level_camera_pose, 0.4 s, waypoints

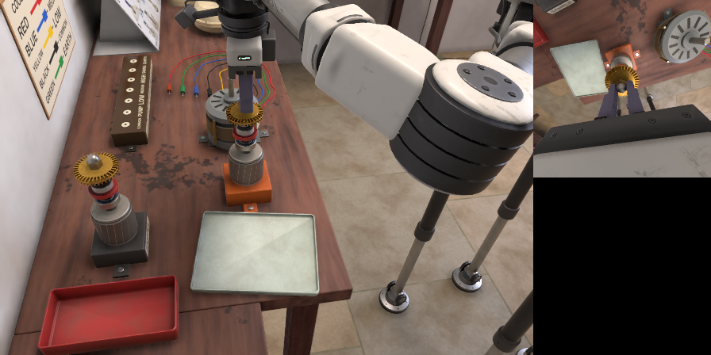R -29 403 592, 1 100 0, -4 0 100, 17. Camera 609, 1 70 72, 100 -1 0
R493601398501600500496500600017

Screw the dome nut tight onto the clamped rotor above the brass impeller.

R492601397501600500577499564000
